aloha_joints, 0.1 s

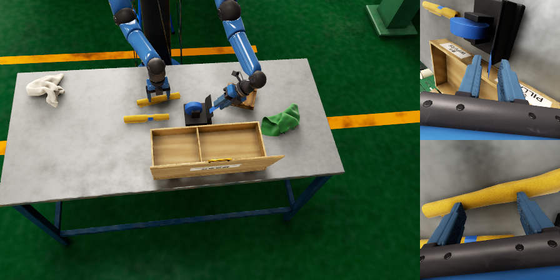R joints -20 20 76 0 -96 18, 527 -49 895, 0 0 -100, -5 100 0, 78. L joints 13 50 29 38 -92 -20, 662 213 980, -4 -64 -76, 5 76 -64, 27. Torso joints 787. Base. Camera 1534 -88 2312, -46 15 -88, 18 98 8
[0.233, 0.878, 0.500, 0.665, -1.606, -0.350, 0.29, -0.357, 0.348, 1.324, -0.002, -1.676, 0.306, 0.83, 0.787, 0.000, 0.000, 0.000]

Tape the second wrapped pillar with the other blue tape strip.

[0.234, 0.886, 0.484, 0.665, -1.600, -0.355, 0.00, -0.354, 0.347, 1.318, 0.002, -1.667, 0.304, 0.83, 0.787, 0.000, 0.000, 0.000]
